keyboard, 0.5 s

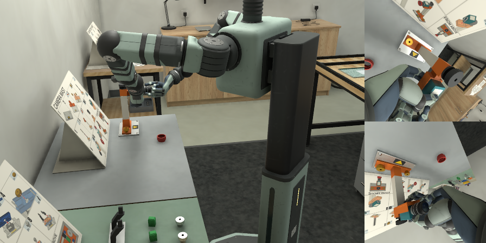R -167 525 1483, -99 -6 -11, 6 58 -81, 21, tips 13 16 105, 13 62 106, 6 37 62, -8 34 55. L -217 529 1476, -4 0 100, 3 -100 0, 33, tips 12 -14 104, 20 -59 106, 4 -60 105, -8 -37 47. Base. Camera 710, -1 42 91, 100 3 0

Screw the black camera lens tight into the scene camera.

R> d1 f2 w1 i58 e3 j6 x1 L> x15
